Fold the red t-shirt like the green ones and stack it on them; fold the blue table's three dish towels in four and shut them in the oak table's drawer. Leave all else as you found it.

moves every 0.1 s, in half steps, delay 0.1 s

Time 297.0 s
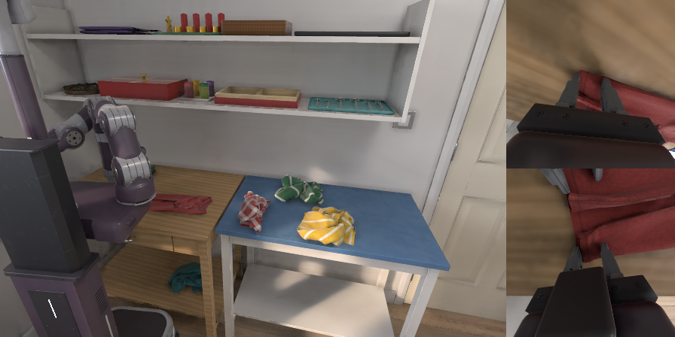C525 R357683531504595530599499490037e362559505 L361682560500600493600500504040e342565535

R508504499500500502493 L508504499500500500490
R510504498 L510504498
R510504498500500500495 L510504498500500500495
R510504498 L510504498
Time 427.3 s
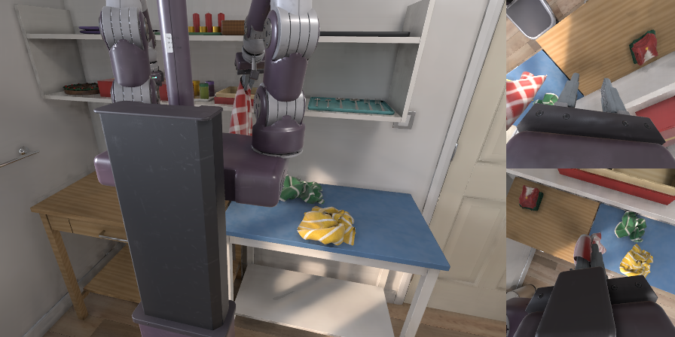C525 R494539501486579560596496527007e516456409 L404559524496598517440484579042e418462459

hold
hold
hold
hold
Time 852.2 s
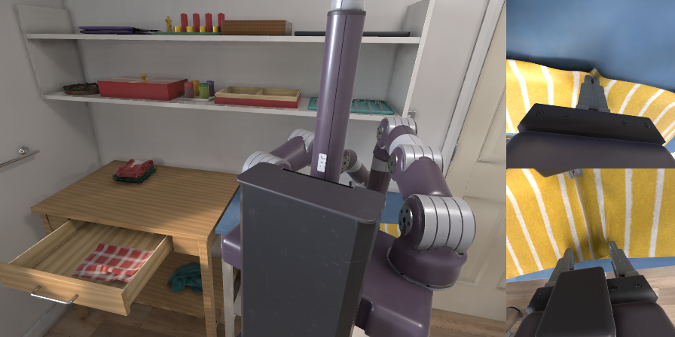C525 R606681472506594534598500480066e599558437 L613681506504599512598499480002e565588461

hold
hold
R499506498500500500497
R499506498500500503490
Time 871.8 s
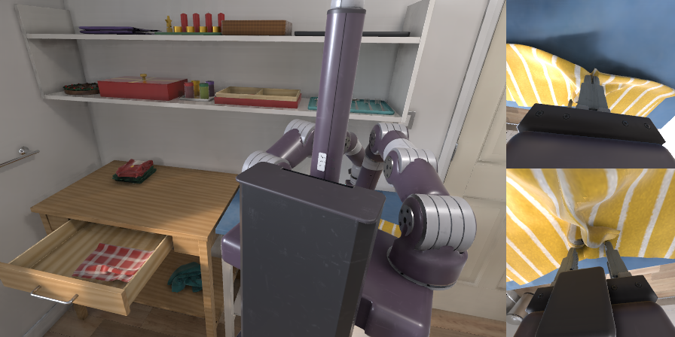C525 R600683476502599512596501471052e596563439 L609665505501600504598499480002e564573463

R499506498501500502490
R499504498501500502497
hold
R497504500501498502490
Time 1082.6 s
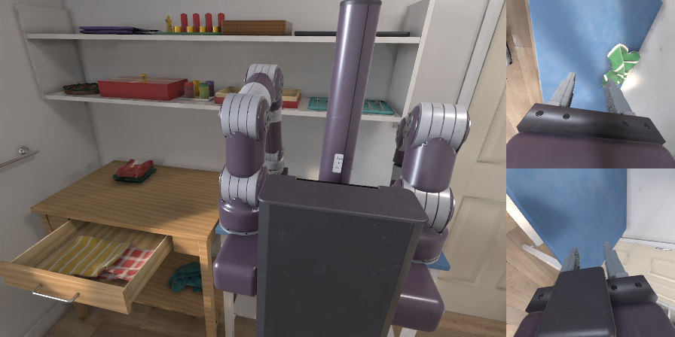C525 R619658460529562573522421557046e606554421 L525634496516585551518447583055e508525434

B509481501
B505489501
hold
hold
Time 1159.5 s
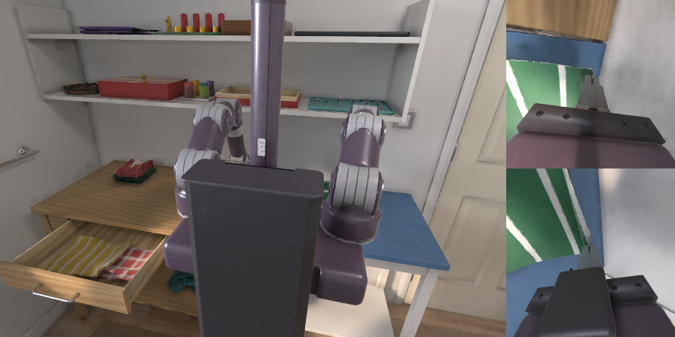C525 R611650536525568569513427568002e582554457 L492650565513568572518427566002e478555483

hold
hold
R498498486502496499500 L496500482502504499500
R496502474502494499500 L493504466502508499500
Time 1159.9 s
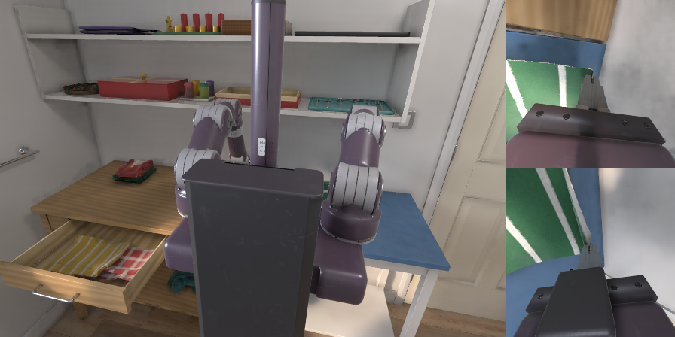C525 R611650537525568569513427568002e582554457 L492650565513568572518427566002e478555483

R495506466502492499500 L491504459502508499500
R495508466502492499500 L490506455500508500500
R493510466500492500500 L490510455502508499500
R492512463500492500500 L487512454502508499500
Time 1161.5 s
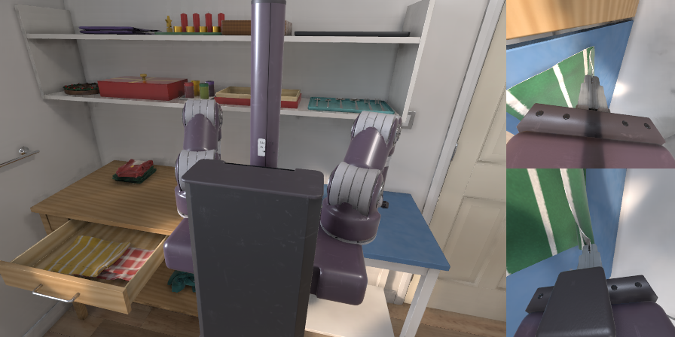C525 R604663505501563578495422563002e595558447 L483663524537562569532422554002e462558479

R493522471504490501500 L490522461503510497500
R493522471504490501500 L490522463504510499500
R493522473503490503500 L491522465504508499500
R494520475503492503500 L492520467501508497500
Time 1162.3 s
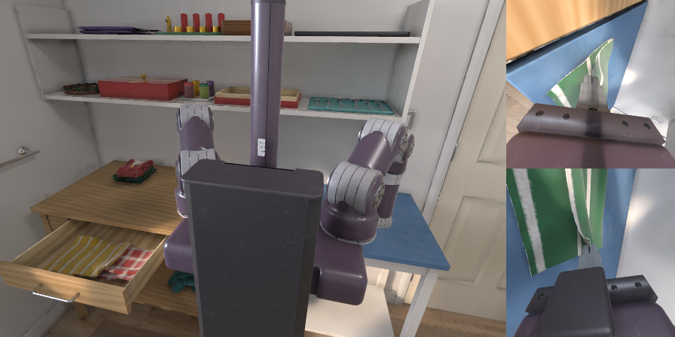C525 R601673494489559580490419558002e604569442 L480673510547559566536419547002e451570478

R495524478503492501500 L493522473501508497500
R494522481503492501500 L494522475502506499500
R496512487 L495512485502504499500
L496502495
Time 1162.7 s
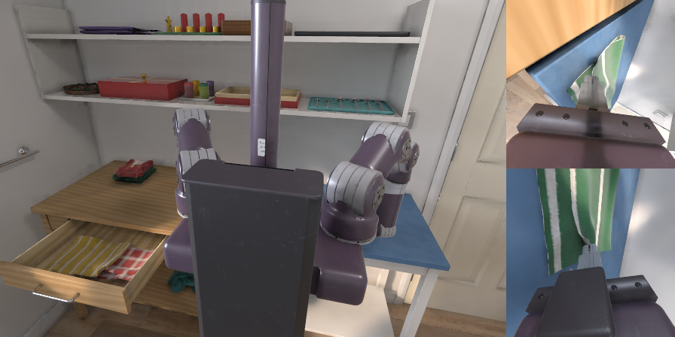C525 R600677490484557580487418556002e607575439 L479678505551558564537418545002e446577476

hold
hold
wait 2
R500500494 L499500498
R499502490 L499502498
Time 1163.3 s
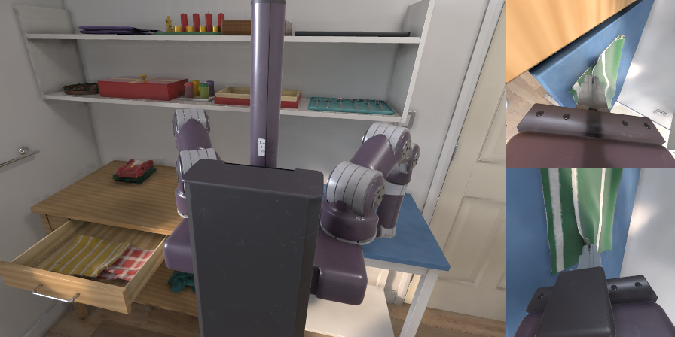C525 R600678489483557580487418556002e607575439 L479678504552557563537418544002e445577476

R498502486 L499502498
R496502487
L499500498
hold
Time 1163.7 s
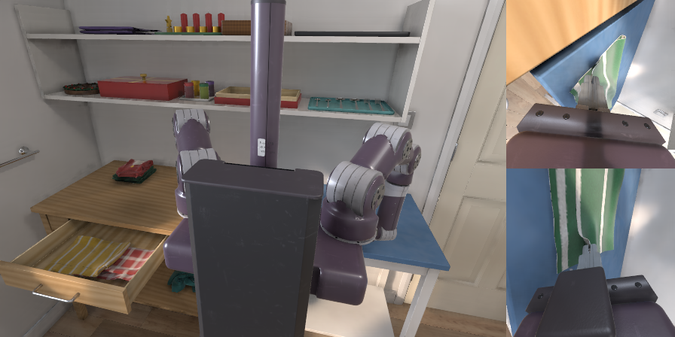C525 R600679488483557580487418556002e608576438 L479679504552557563537418544002e445578476

R499498498
hold
R499498498500500500515 L499498498500500500514
R499498498500500500508 L497498497500500500508
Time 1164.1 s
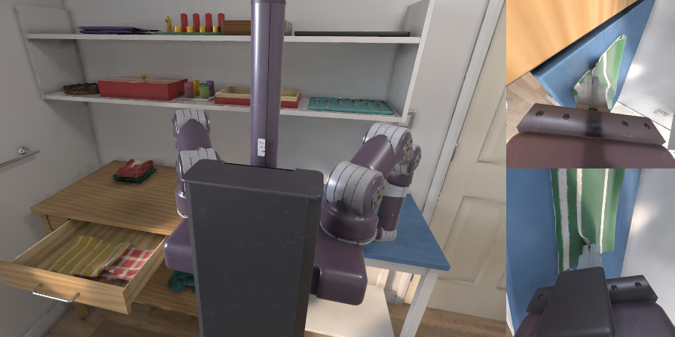C525 R600679487483557580487418556002e608576438 L479679504552557563537418544002e445578476

R501498497
hold
R499496498500500500509 L499498498500500500509
R499496496 L499496496
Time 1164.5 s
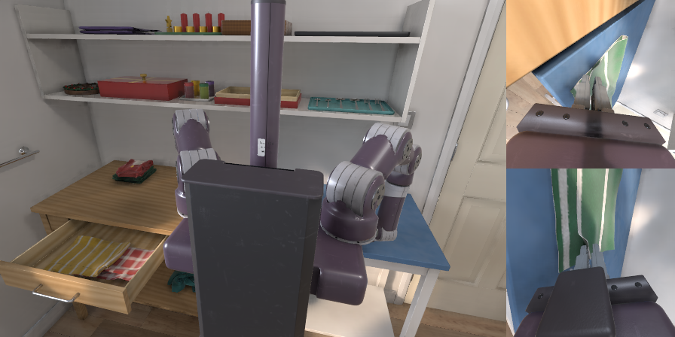C525 R600679487483557580487418556010e608576438 L478679504552557563537418544010e445578476

R500496494 L496498493500500500506
R500492487500500500503 L493496490
R500484481500500500505 L489494487498500501504
R504478472 L486488481
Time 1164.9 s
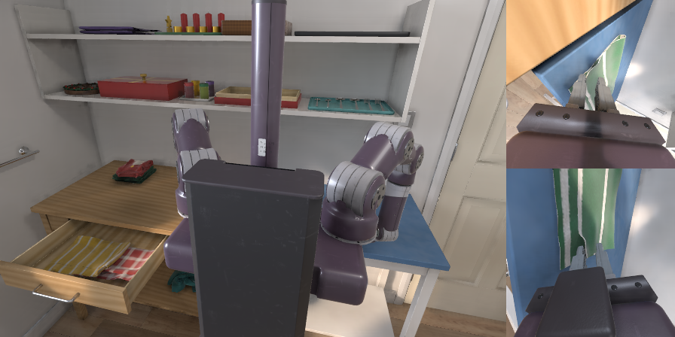C525 R600678485483557580488418556023e609575437 L478677503552557564536418543024e444578475

R506472460500500500503 L483480478
R510466451 L479476473
R510464451 L479476473
R507476468 L486484483
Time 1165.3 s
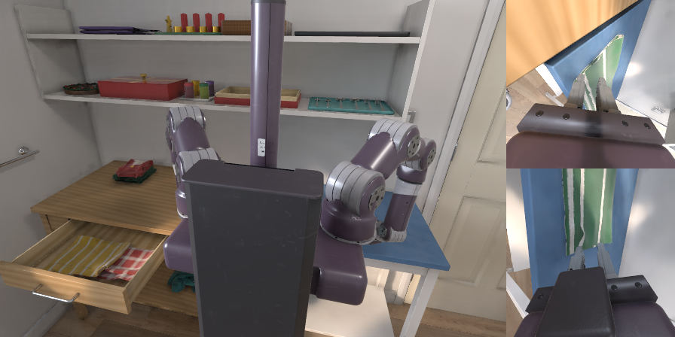C525 R602671476484558580488418556026e612570431 L474674498552557563537418544024e439574473

R501492489 L496494495500500500503
R500498500500498500500
hold
R499498498 L499498498
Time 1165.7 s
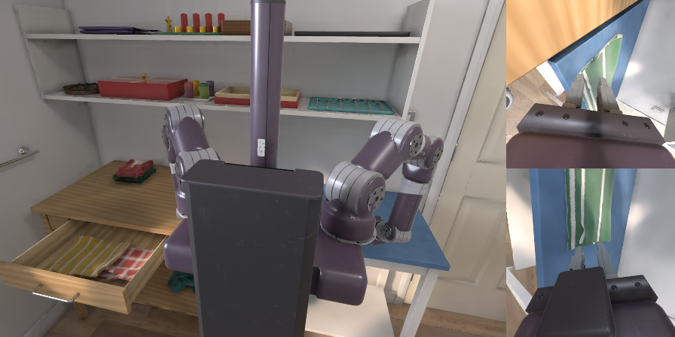C525 R602669474483558580487418556026e614567428 L473672497552557563537418544027e437572472

hold
hold
hold
hold
R490484501494512495503 L510480512501496510503
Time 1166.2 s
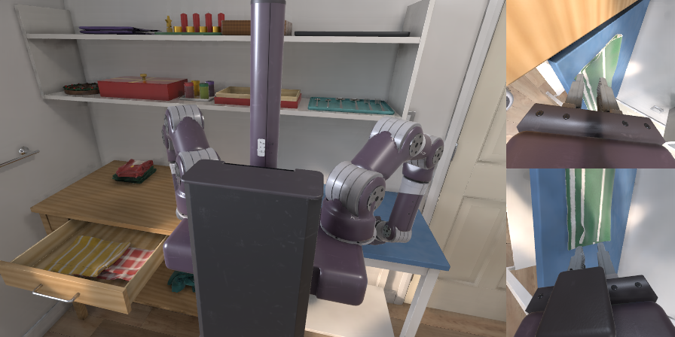C525 R602669474483557580487418556026e614567428 L473672497552557563537418544027e436572472

R478470503487524492505 L522462524500490521505
R472464503485528492500 L528456529500488527500
R472466503489530491503 L528458529502488527500
R470470503491530490500 L529462526504488526500
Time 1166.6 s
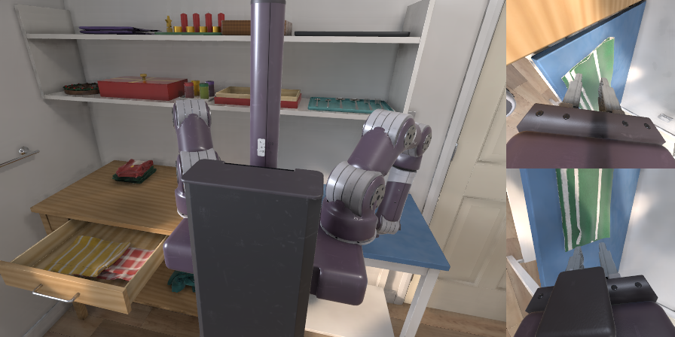C525 R600665475494563577491422562031e605558433 L476667501543562566543422546032e450563474

R468474504493530490503 L531468524506488525505
R468480506496530489500 L531476524506488525500
R468486506499528490500 L531482526505488523500
R466494507498524507500 L534490523499498517500
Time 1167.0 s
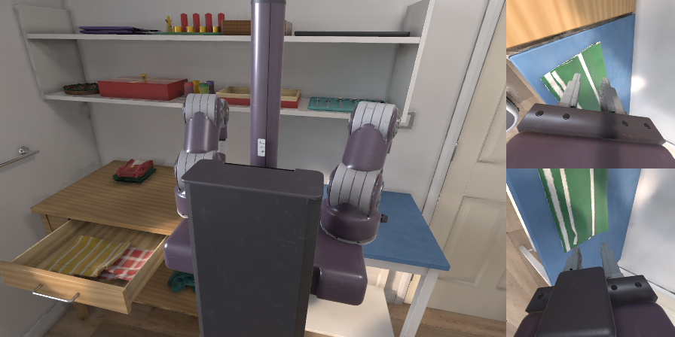C525 R593659476519568571501427569037e587551443 L483660507522567571554431548037e471553473

R464496507495522525503 L536494522492510513504
R463498508493520532500 L536498522487514512500
R461500508494518533500 L536498520485516511500
R459498511494520533500 L538498519485516511500
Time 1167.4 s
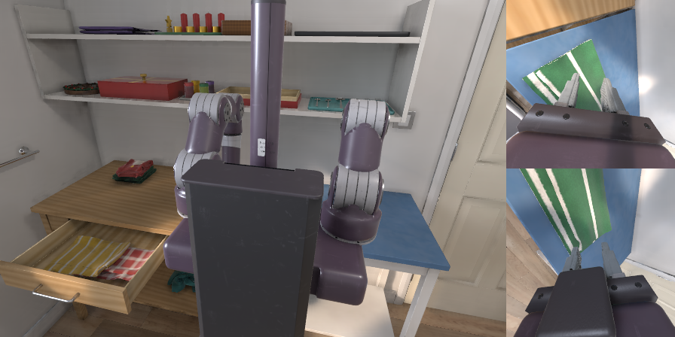C525 R585659477521573565521431570040e576547447 L490659512516572567564440549041e481548472

R459498511491520532504 L540498521485516511503
R457498511489520531500 L540498519485518511500
R458498513488522529500 L542496518487518511500
R456498514488522529500 L541498516487516511500
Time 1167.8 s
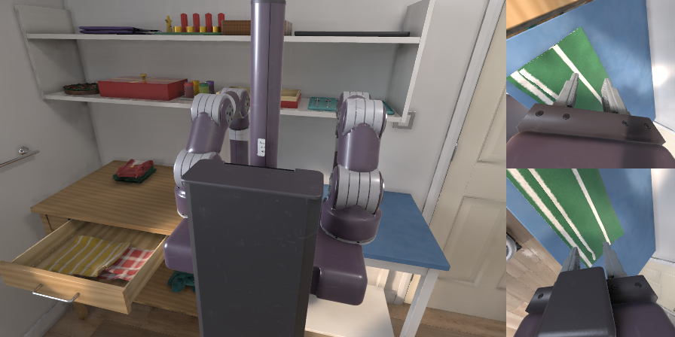C525 R577659480513581557547444568044e570542448 L499659517517581556574452547044e485545472

R454500513488522527503 L543498516487516511503
R456500512487524525500 L543498518486518509500
R456498514487524525500 L543498518486518509500
R454498515486526523500 L541498516487518511500
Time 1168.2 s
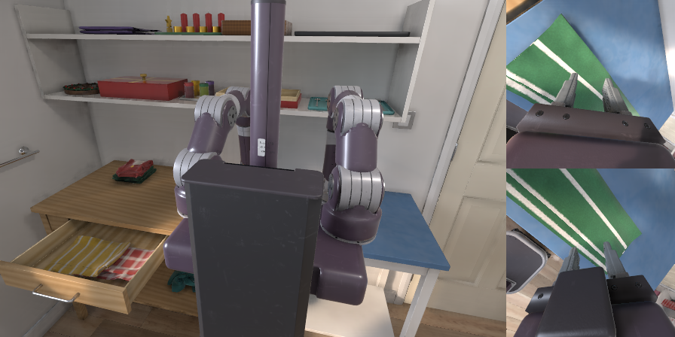C525 R567659483506588548569462562047e563539449 L509659521517588545583462541047e489544472

R454500515485526519503 L542498514487518511504
R456500514485526518500 L542500514487518511500
R458498513485526518500 L540500514488518510500
R458500513484528516500 L542498512488518510500
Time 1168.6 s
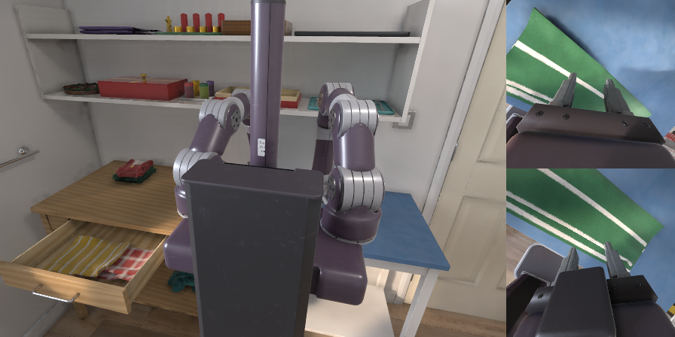C525 R558659486501593537584479549050e557537450 L517659525515593533591474533051e494546474

R458500513483528514504 L539498511487516511503
R459500515483528512500 L536500514487518511500
R461502515482528510500 L533502512488518510500
R461504515486524509500 L531506511491514511500
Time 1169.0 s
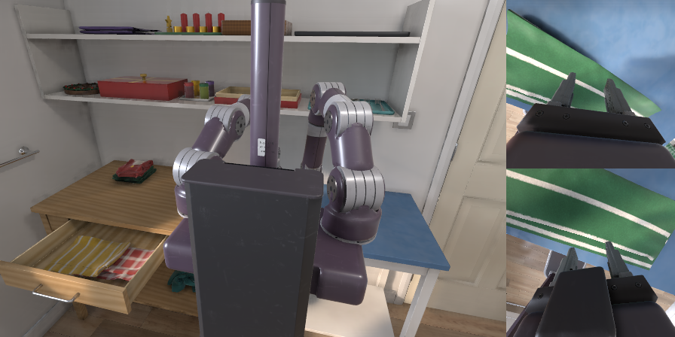C525 R549660489498597525595493532054e552537452 L526660528511597522596484523054e499552476

R461508517489520506500 L529508512494512513500
R464514518490518503500 L528514510496510514500
R469516516492518502500 L526516509498510513503
R482510508 L516510503498506507500
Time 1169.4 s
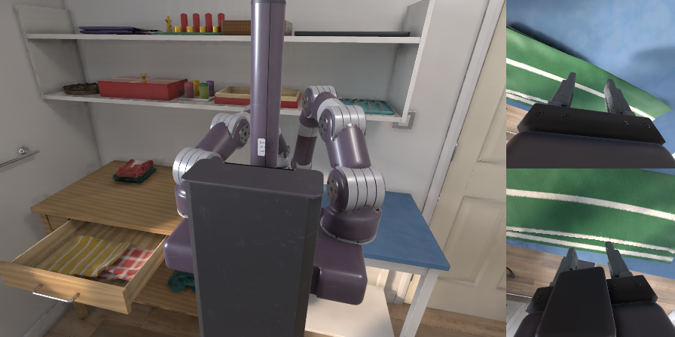C525 R542662493498599516599500516054e547541455 L533662531504599515599494514054e504561477

R492502502499504503500
hold
hold
hold
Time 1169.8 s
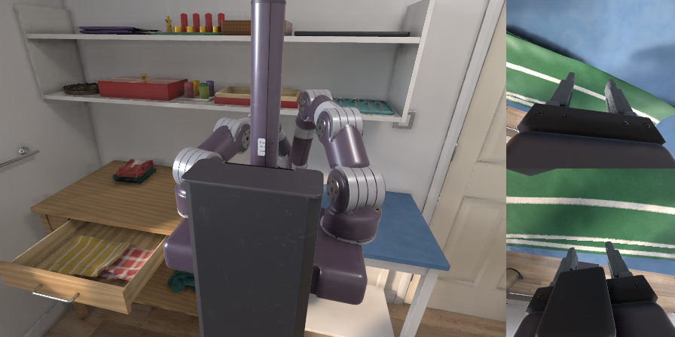C525 R539664494497599513599501511054e546543456 L535663532501599514599498511057e506565477

hold
B500503496
B500513483
L497498499 B500527465
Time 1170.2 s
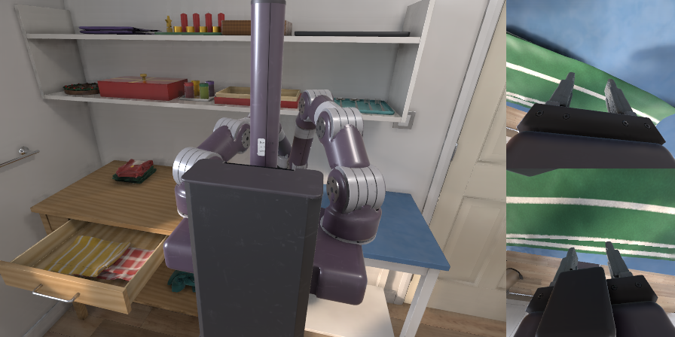C525 R539664494497599514599501510054e546543456 L535663532501599514599498510057e506565477

B500539450
B501546441
B501549437
B501547440
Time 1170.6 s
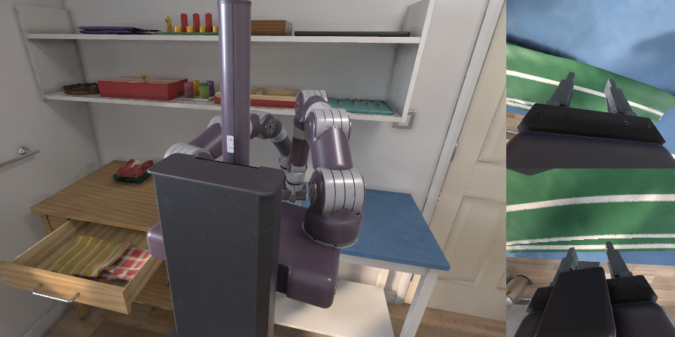C525 R539663493499599514600501497054e540543454 L540663531503599513600497497057e504565481

B501540449
B500528463
B500514481
hold
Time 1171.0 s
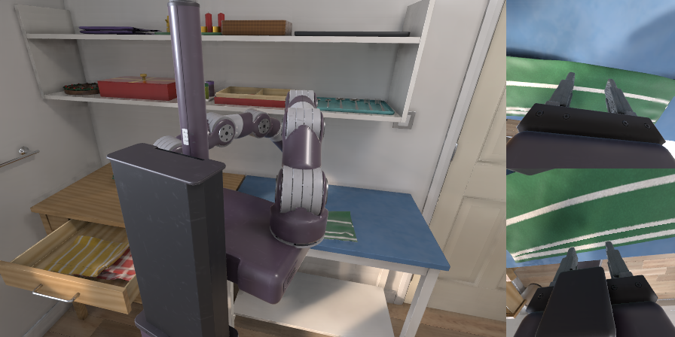C525 R538664492501599514599501483054e534543453 L545664530505599513598497483057e502565485

hold
hold
hold
hold
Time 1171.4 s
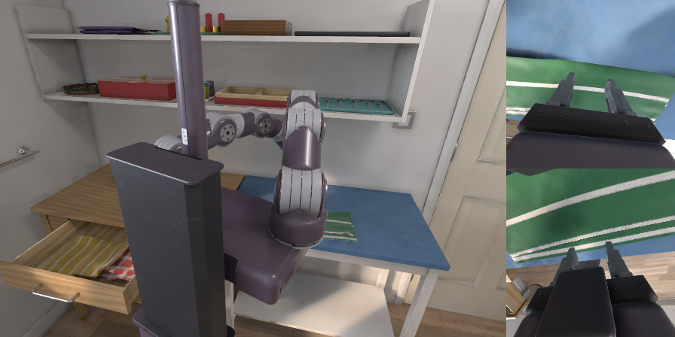C525 R540664491501599514598501481054e534543453 L547664529505599513598498481057e502565485

hold
hold
hold
R500520497 L500518497
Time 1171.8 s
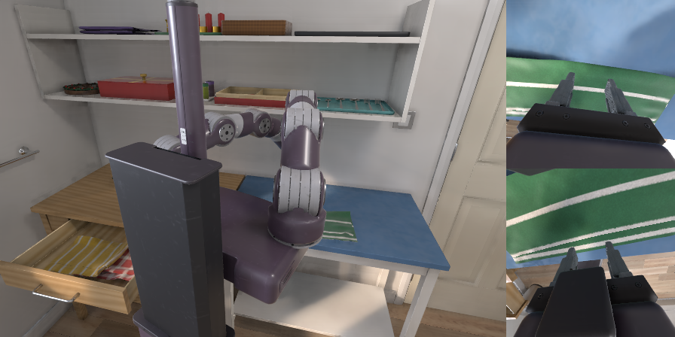C525 R539664492501599514598501481054e534543453 L546664529505599513598497481057e502565485

R502542499 L502540496
R503552500 L503550498
R503552500 L505546497
R500550497 L505546497
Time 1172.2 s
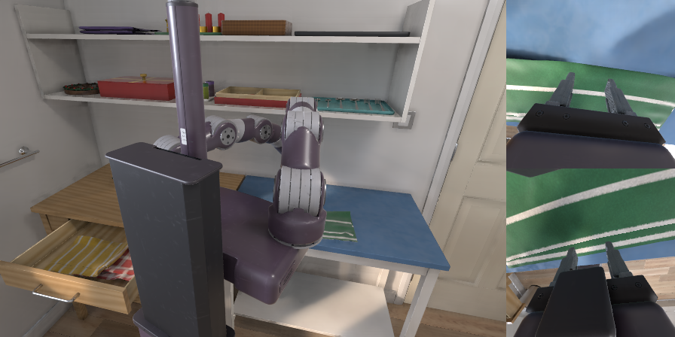C525 R540670492501599513598501481054e535550456 L547669529505599513598498481057e503572485

R500546497502498499500 L504542495
R500528497 L499526496
hold
R499498498 L499498498
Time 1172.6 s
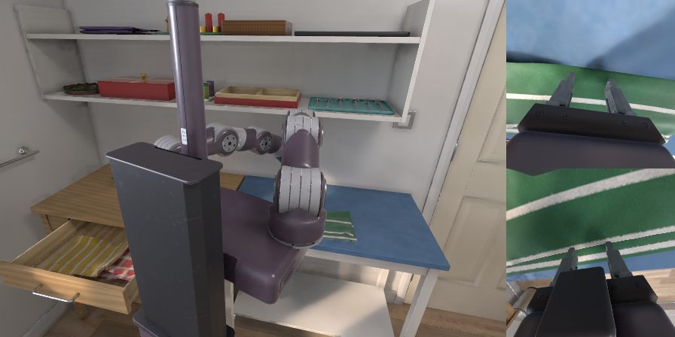C525 R540681492502599514598501482054e535558458 L548679528505599513598498481057e503581485

hold
L499498498
R500504500 L499506498
R500512500 L499512498
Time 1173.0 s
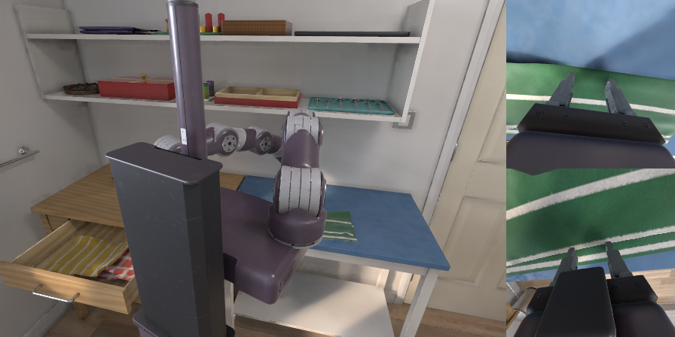C525 R540681492502599514598501482054e535558458 L548680528505599513598498481057e503581485

R499516498 L499514498
R499514498 L499514498
R499506498 L499510498500498500497
L497510500500498500509
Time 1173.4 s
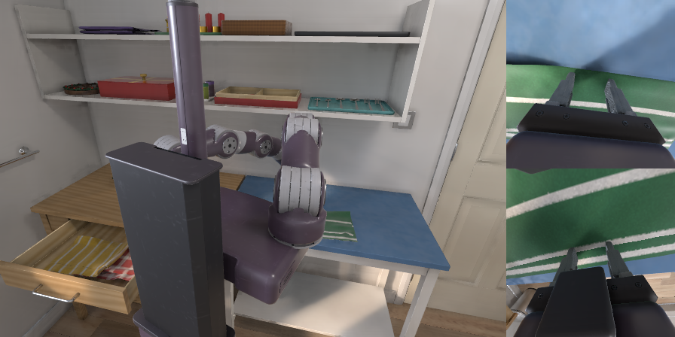C525 R540684492502599514598501482054e536561459 L548682528505599513598498481057e503584485

hold
R499504498
R499504498500500500503
hold
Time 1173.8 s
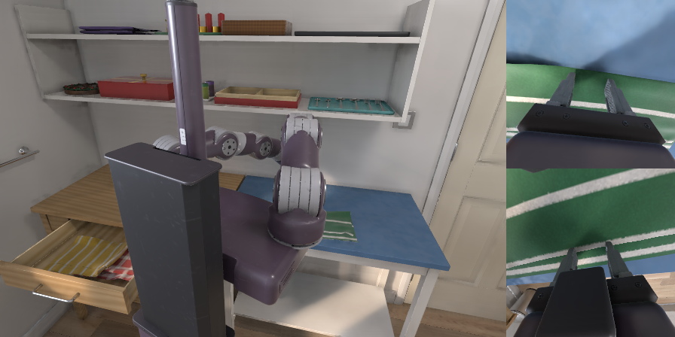C525 R540684492502599514598501482054e536561459 L548682528504599513598499482056e503585485

hold
R499504498498500501497
hold
hold
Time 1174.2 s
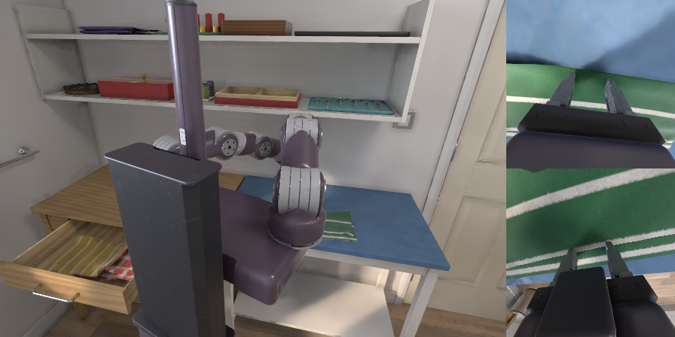C525 R540684492502599514598500482054e536561459 L548682528504599513598499482056e503585485

R499504498501500502490 L498510497500500497490
R499504498501500502490 L499508498500500497490
R497504500500500500497 L499508498499500498490
hold
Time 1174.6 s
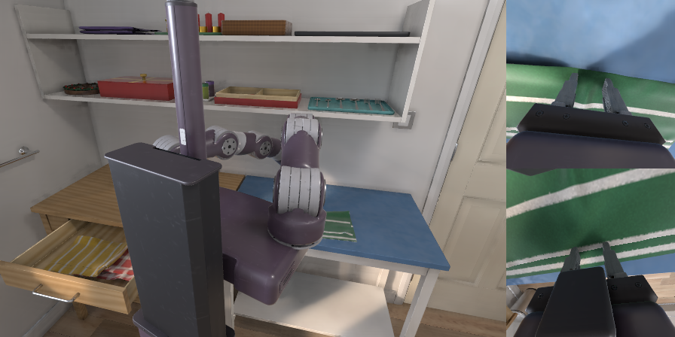C525 R540684492502599514598501482044e536561459 L548682528504599513598498482047e503585485

hold
hold
R496504498501500502490 L500508497502500499490
R496504498501500502490 L500508497502500499490
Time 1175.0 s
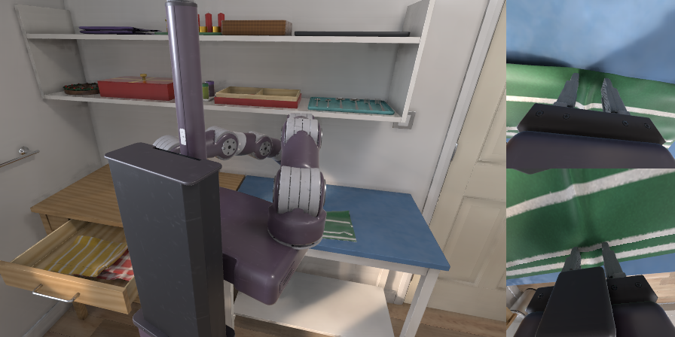C525 R540684492502599514598500482042e536561459 L548682528504599513598499482043e503585485

R496504498500500500496 L500506497500500497495
hold
L499508498499500498497
hold
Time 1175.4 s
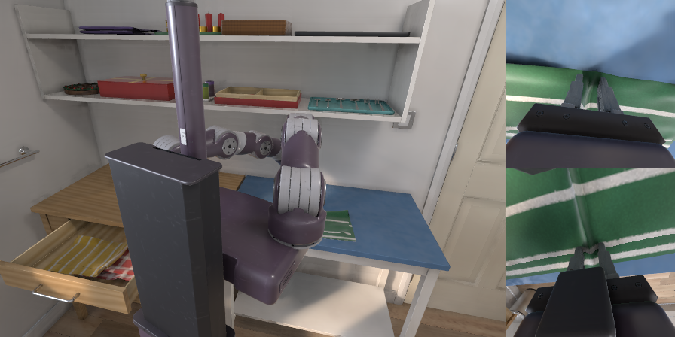C525 R540684492502599514598500482029e535561459 L548682528504599513598498482029e503584485

R499504498501500502490 L499506498500500500490
R499504498501500502490 L499506498502500499490
R498504497498500501495 L500506497500500497497
hold
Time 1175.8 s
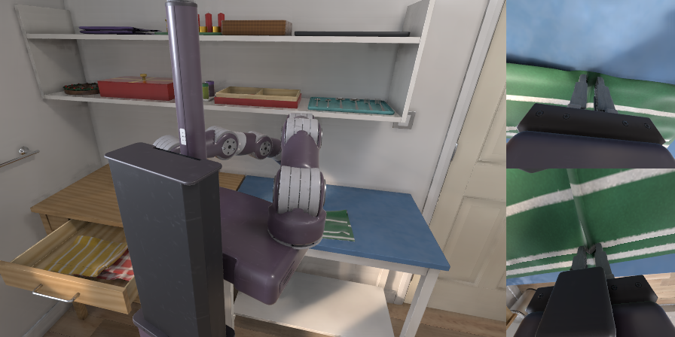C525 R540684492502599515598501482019e536561459 L548682529504599513598498482017e503585485

L498506497500500500497
hold
hold
hold
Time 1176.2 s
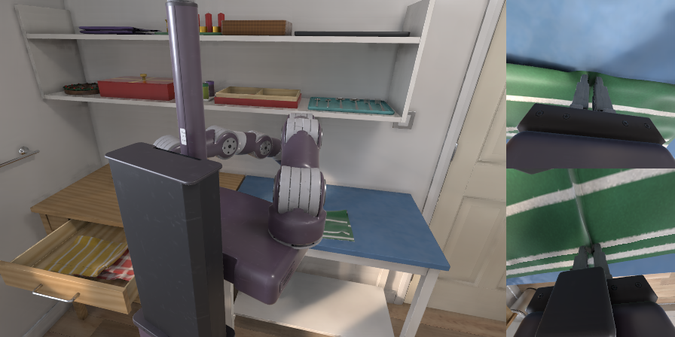C525 R540684492502599514598501482015e536561459 L548682529504599513598498482013e503584485

R499504498500500500492 L498506497500500500493
R499504498500500500492 L498506497500500500493
R498504497500500500495 L498504497
hold
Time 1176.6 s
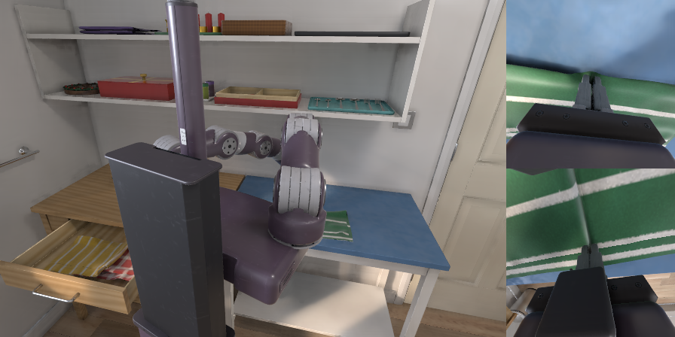C525 R540684492502599514598501482002e536561459 L548682528504599513598498481008e503584485

R498504497
hold
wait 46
R498490497503502500500 L499492496
R498476497507502500500 L499478496
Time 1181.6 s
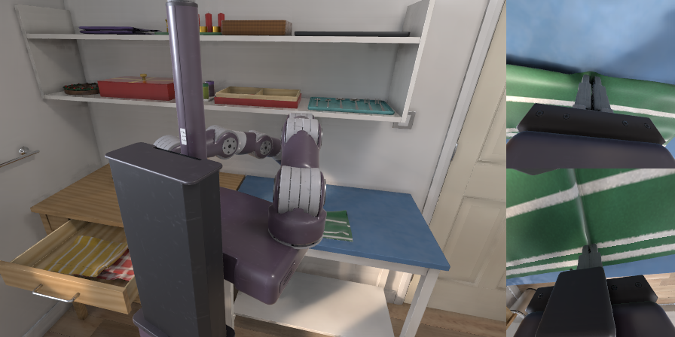C525 R540683492502599514598501482002e536561459 L548682528504599513598498481008e503584485

R496466498507500500500 L501466494
R495460496506500498500 L500462493
R498458497507500500500e498468480 L500460493499500498500
R499458498507500500500 L498460494
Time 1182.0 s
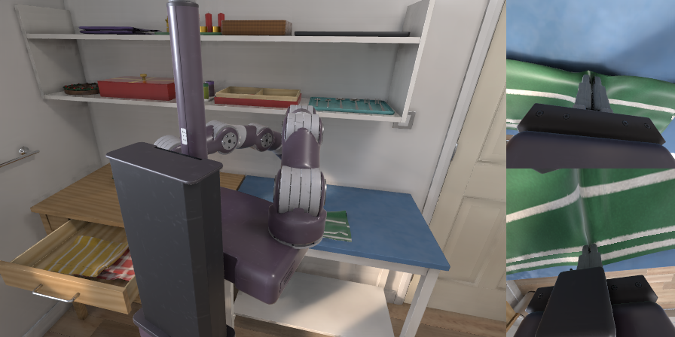C525 R540676492503598520598501481002e535555457 L548675528505599513598498481007e504577484

R499456496509500499500 L497456492502500499500
R498452494512500499500 L498452490
R496452488512500499500 L497450485503500500500
R496450483512498499500 L497448485
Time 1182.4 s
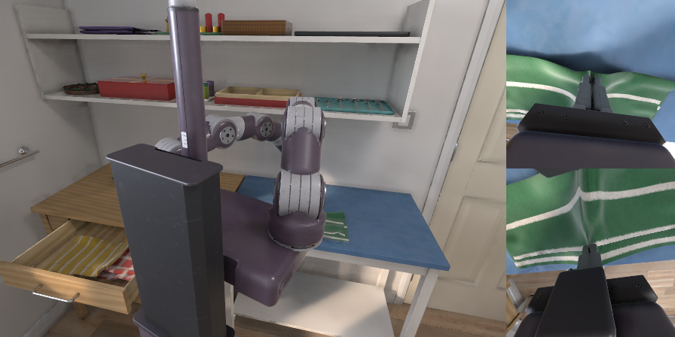C525 R540668491504596526598501481002e534547450 L548667526506599514598497481007e503567483

R496448483512498499500 L495448486502500499500
R496446483513500501500 L495444486503500498500
R495446482510500500500 L496442483504500499500
R493444480509500499500 L495440482506500498500
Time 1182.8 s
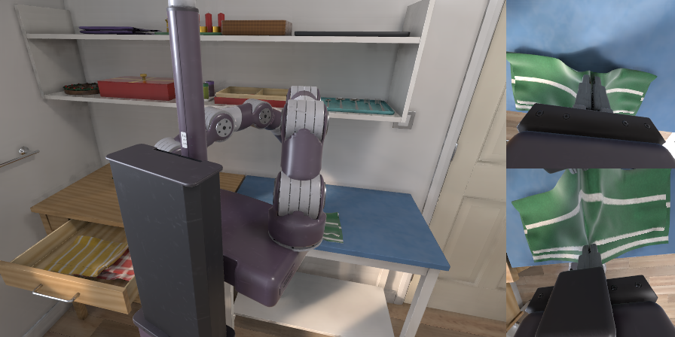C525 R539655488504593536598503482002e533538440 L547654523507598517598496481007e502555480

R492440479509500499500 L496438481506500498500
R492438479509500499500 L495436479506500498500
R492438479507500500500 L495436479508500497500
R492438479507500500500 L493436480508500497500e487442478
